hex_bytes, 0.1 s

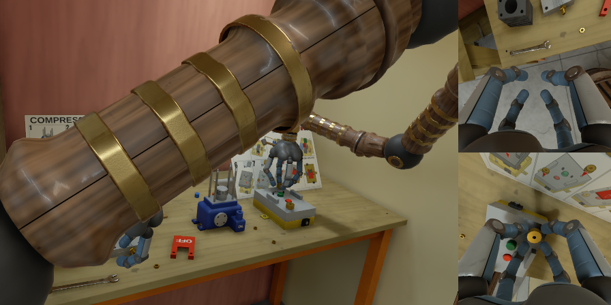R 267 504 1311, 0 100 0, 99 0 11, 41, tips 0 -30 179, 31 0 179, 0 30 179, -30 0 179. L -198 437 650, -34 91 23, 53 -2 85, 43, tips 0 31 178, 31 0 179, 0 -31 179, -31 0 179. Camera 601, 3 29 96, 99 -11 0

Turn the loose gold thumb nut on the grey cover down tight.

80680680A7FD7FD6C7CA2800800800800800800800800800800800800800800800800800800C7A800800800800800800800800800800800800
